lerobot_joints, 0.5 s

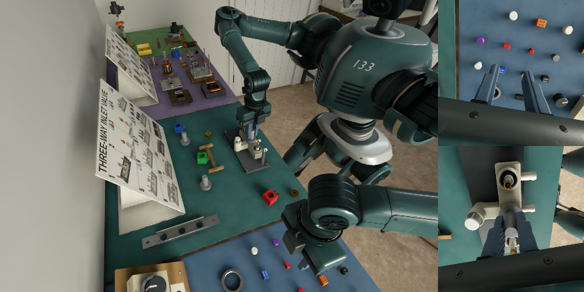R joints 103 31 -108 124 -87 74 -8, 336 -85 72, 0 0 -100, -99 -16 0, 17. L joints 122 63 -124 104 -78 82 35, 440 340 132, 0 0 -100, 1 100 0, 34. Torso joints 393. Base. Camera 636 442 617, -22 -67 -71, -94 34 -3
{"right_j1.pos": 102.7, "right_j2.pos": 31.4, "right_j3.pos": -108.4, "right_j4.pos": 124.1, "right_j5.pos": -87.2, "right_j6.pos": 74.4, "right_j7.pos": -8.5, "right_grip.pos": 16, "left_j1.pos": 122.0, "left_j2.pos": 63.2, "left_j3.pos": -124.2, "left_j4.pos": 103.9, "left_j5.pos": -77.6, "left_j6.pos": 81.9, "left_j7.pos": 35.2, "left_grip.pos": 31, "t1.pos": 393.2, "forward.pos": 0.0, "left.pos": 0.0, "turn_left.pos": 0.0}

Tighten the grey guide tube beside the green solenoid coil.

{"right_j1.pos": 102.3, "right_j2.pos": 31.3, "right_j3.pos": -108.0, "right_j4.pos": 124.0, "right_j5.pos": -87.4, "right_j6.pos": 74.6, "right_j7.pos": 30.6, "right_grip.pos": 9, "left_j1.pos": 122.0, "left_j2.pos": 63.2, "left_j3.pos": -124.2, "left_j4.pos": 103.8, "left_j5.pos": -77.6, "left_j6.pos": 81.9, "left_j7.pos": 35.1, "left_grip.pos": 31, "t1.pos": 393.5, "forward.pos": 0.0, "left.pos": 0.0, "turn_left.pos": 0.0}
